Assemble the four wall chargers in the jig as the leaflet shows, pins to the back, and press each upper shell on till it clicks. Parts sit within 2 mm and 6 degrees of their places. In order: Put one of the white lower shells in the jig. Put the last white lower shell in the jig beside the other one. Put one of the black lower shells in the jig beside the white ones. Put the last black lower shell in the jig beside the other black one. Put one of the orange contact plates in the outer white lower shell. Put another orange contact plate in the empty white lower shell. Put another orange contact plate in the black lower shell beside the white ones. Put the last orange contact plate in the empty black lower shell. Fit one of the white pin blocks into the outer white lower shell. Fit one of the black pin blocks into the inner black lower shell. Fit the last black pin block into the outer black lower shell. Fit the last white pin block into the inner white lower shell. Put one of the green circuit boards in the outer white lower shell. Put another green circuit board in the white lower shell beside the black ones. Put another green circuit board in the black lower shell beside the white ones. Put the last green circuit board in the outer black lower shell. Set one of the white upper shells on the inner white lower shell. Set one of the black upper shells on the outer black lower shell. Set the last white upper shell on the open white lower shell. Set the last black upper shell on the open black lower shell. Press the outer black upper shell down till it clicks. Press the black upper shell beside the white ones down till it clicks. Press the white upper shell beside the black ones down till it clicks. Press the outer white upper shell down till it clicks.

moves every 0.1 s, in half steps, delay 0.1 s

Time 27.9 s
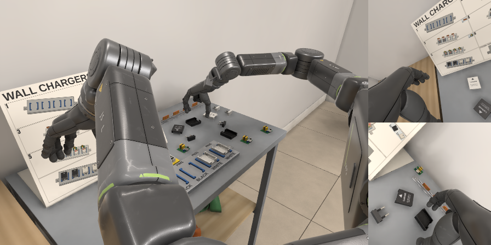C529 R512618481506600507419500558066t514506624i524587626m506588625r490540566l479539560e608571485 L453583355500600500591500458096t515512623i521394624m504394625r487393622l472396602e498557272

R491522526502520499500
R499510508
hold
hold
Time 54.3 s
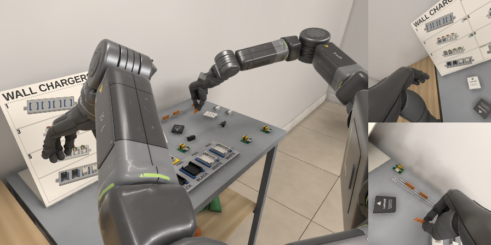C529 R515616481500600506430495572000t515537625i517550625m506544567r490541560l478540554e608554482 L453583355500600500591500458096t515512623i521394624m504394625r487393622l472396602e499557272

R545498363506506498500e469474488
R545502363506504498500e453474482
R543500367506504498500
R542504372505504497500
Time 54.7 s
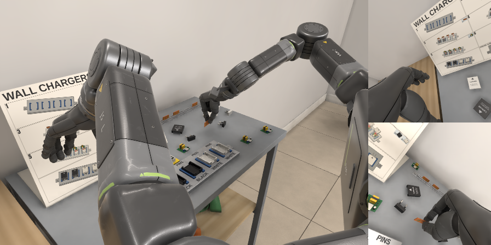C529 R523616459500599511433492573000t515537625i517550625m506544567r490541559l478541554e603550481 L453583355500600500591500458096t515512623i521394624m504394625r487393622l472396602e499557272

R535508394503504498500
R527512420
R515510455t502508498i500499500m500501499
R507504483
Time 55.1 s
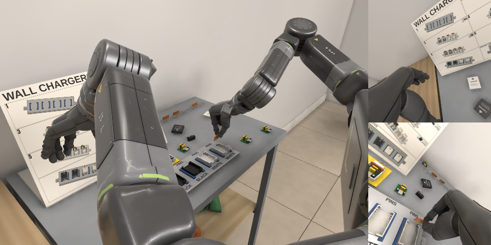C529 R529618440501599513434491575000t515537625i517550625m506544567r490541559l478541554e591547475 L453583355500600500591500458096t515512623i521394624m504394625r487393622l472396602e499557272

hold
hold
Ri501495498
R502504499501498502500
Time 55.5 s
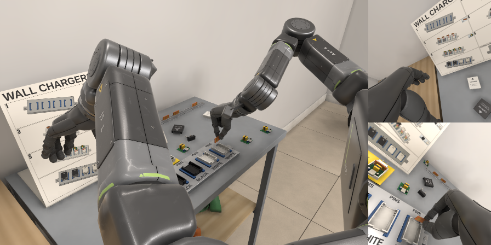C529 R529618439501599513434491575000t515539624i517552626m506545566r490541559l478541554e589547475 L453583355500600500591500458096t515512623i521394624m504394625r487393622l472396602e499557272

R504514499504496502500e493502497
R504520499507496503500e488502496
R504520499
R502516499
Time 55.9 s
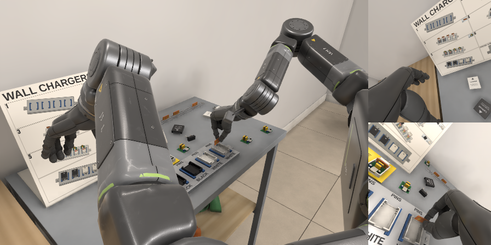C529 R529621439500599516433488573000t515540624i517553626m506545566r490541559l478541554e588547474 L453583355500600500591500458096t515512623i521394624m504394625r487393622l472396602e499557272

R503514500
R500508500
hold
R499500498
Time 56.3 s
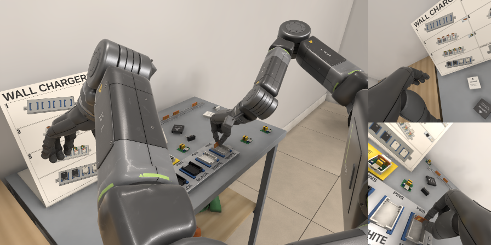C529 R529624439500599516433488573000t515540624i517553626m506545566r490541559l478541554e586548474 L453583355500600500591500458096t515512623i521394624m504394625r487393622l472396602e499557272

R502500496
hold
R502500499
R501502502497500502500
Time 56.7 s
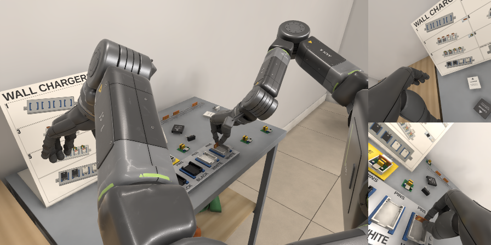C529 R529624438500599516433488573000t515540624i517553626m506545566r490541559l478541554e586549474 L453583355500600500591500458096t515512623i521394624m504394625r487393622l472396602e499557272

R503506505491500509500
R506506505486500512500
R509506506486500512500
R507502503490500510500
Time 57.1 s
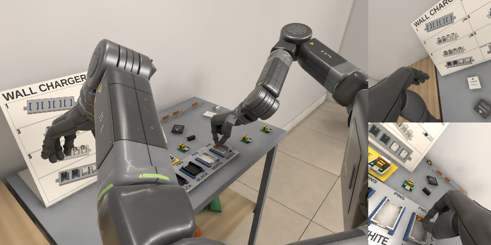C529 R529625439495599510433489574000t515540624i517553626m506545566r490541559l478541554e589551476 L453583355500600500591500458096t515512623i521394624m504394625r487393622l472396602e499557272

hold
hold
hold
R503500500t501503499i500497499
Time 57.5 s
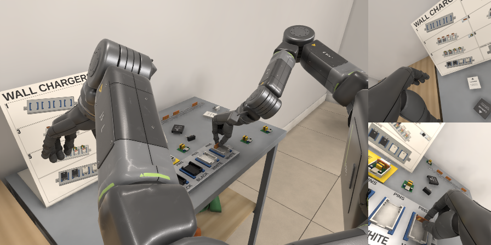C529 R529626439491599507434489574000t515540624i517553626m506545566r490541559l478541554e593553478 L453583355500600500591500458096t515512623i521394624m504394625r487393622l472396602e499557272

R503502500t501500500i500499500
Rt500499500i500501500
Rt500498500i500501500
Rt500498500i500502500
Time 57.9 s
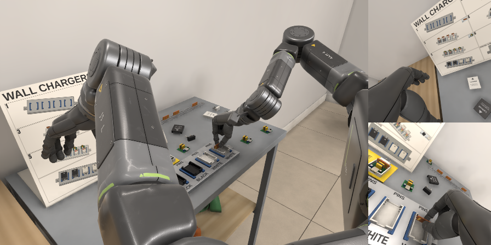C529 R529626439491599507434489574000t515538624i517554626m506545566r490541559l478541554e592553478 L453583355500600500591500458096t515512623i521394624m504394625r487393622l472396602e499557272

R502496499t500497500i500503500
R502482499t500492500i499509500m500499503r500500502l500500502
R500464507t500488500i499514499m500499505r500498503l500500503e517482500
R494454543500498500500m500499505r501498504e554480511
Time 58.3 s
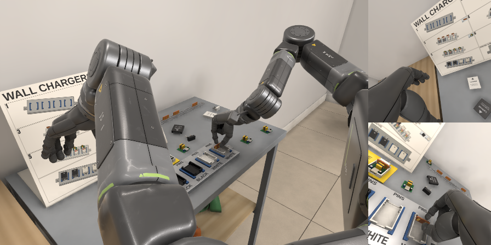C529 R529625439492599507434489574004t515533624i516559626m506544568r490541560l478541555e593553478 L453583355500600500591500458096t515512623i521394624m504394625r487393622l472396602e499557272

R487456582499498498500i499507500m500500505
R481470619498496497500m500500502r500500502l500500502
R476484639496496498500m500500502r500501503l501498503
R476496649498494497500
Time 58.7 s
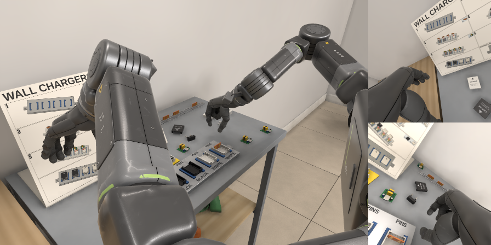C529 R526617459493600505432492573016t515525624i515569626m506543573r490540564l478540558e610553483 L453583355500600500591500458096t515512623i521394624m504394625r487393622l472396602e499557272

R476500649497494495500
R476498647497494495500m500500501
R475498645498496497500
R475498648498494497500
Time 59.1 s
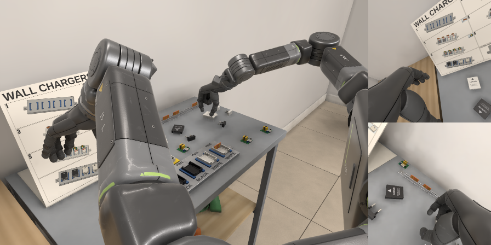C529 R521618488497600502429496570016t515525624i515569626m507543574r490540566l479539559e618558484 L453583355500600500591500458096t515512623i521394624m504394625r487393622l472396602e499557272

R475498645498494497500
R474498643498496497500
R475504638500496497500
R480516610
